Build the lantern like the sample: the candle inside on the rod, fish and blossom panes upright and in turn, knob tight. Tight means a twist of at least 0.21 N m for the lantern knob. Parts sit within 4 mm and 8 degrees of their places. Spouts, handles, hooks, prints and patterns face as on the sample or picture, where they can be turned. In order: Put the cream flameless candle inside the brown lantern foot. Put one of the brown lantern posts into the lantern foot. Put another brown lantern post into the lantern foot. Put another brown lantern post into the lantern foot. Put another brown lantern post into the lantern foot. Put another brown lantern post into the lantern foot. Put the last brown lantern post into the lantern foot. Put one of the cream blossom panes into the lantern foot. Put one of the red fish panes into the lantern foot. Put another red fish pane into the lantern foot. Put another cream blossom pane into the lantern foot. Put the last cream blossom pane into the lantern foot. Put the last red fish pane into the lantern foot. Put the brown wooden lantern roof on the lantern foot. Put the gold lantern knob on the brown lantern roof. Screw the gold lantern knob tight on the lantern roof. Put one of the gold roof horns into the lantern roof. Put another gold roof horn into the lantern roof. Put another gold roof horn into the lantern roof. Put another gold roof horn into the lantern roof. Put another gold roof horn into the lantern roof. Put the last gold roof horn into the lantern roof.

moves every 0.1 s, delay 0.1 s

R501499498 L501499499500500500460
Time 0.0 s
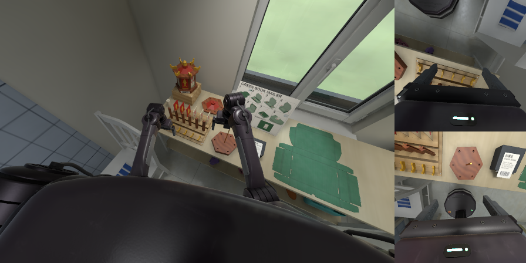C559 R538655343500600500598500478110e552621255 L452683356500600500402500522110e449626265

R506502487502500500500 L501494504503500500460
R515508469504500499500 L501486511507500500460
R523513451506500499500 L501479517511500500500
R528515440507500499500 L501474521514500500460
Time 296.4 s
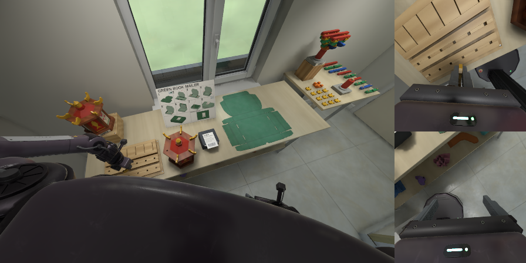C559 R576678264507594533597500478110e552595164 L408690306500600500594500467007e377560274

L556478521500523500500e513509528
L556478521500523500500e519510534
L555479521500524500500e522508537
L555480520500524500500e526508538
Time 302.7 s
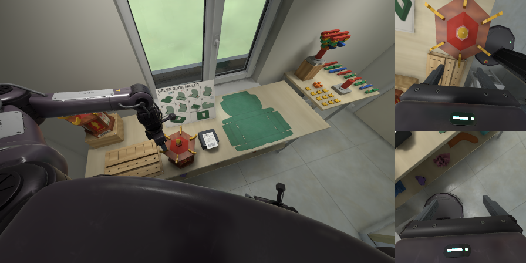C559 R575678263507594533597500478110e552595163 L457655326500600499546499411080e393562301

done
